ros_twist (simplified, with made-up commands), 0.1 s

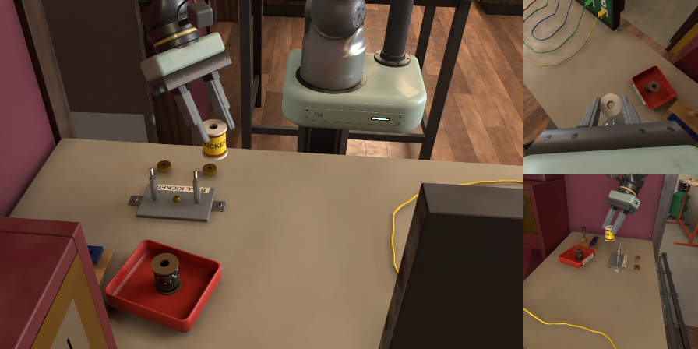R 548 -175 183, 33 41 -85, 78 -63 0, 36. Camera 1155 -41 601, -77 -8 -63, -11 99 1

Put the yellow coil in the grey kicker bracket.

twist: {linear: {x: -0.056, y: -0.206, z: -0.159}, angular: {x: 0.00, y: 0.01, z: 0.40}}
gripper: {position: 0.000}
